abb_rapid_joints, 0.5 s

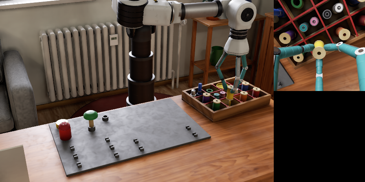R joints 78 14 -89 92 77 -89 48, 579 49 938, 0 0 -100, 87 50 0, 22, tips 0 -18 199, 15 9 199, -15 8 199. Torso joints 438. Base. Camera 1405 -830 1534, -77 44 -46, 50 87 -1
MoveAbsJ [78.0,14.2,-88.5,91.9,77.1,-89.2,47.6], vmax, fine, tool0;
g_MoveTo 22.4;
Set_thumb [0.0,-18.3,198.9];
Set_index [15.0,8.8,198.8];
Set_middle [-14.8,8.4,198.9];
Set_torso [438.0];
Set_base [0.0,0.0,0.0];

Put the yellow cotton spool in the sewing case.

MoveAbsJ [75.9,13.4,-89.7,89.7,75.1,-87.3,46.6], vmax, fine, tool0;
g_MoveTo 6.9;
Set_thumb [0.0,-8.9,196.6];
Set_index [1.6,0.9,194.2];
Set_middle [-0.9,1.1,193.9];
Set_base [0.0,-0.1,0.0];
